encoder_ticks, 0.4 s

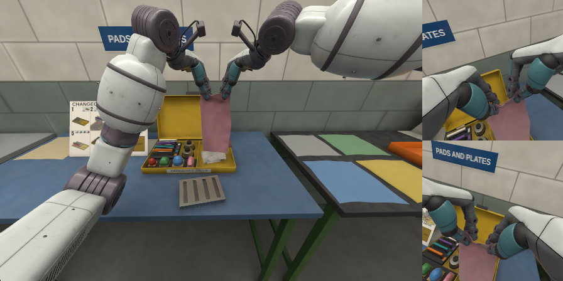R joints 150 44 -95 102 80 -56 67, 822 -52 1197, 16 37 -92, 98 7 20, 0, tips 21 49 154, 32 63 155, 6 63 153. L joints 103 14 -24 102 40 -103 44, 821 19 1196, 16 -37 -92, -98 6 -20, 0, tips 21 -46 154, 32 -62 155, 6 -60 153. Torso joints 324. Base. Camera 257 0 1300, 88 0 -48, 0 -100 0
3760,2546,963,3206,2956,1412,2813,0,21,49,154,32,63,155,6,63,153,3220,2211,1774,3205,2501,878,2554,0,21,-46,154,32,-62,155,6,-60,153,324,0,0,2048

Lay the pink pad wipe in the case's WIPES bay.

3732,2531,957,3188,2918,1435,2823,0,25,79,141,29,43,147,7,56,150,3195,2220,1771,3189,2490,928,2525,0,25,-77,141,29,-42,146,7,-54,150,324,0,0,2048
